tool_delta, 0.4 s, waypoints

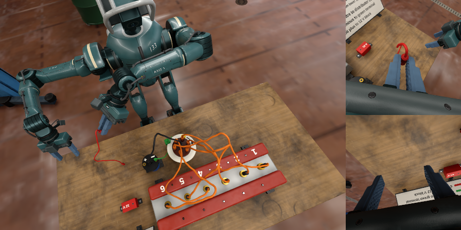R -537 724 152, 12 90 -42, 97 -1 25, 70. L -289 530 202, -54 64 -55, -71 1 71, 10. Base. Camera 1711, -6 90 43, 100 7 0

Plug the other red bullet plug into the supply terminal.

R500500500 L457495497500500500490 B500500500
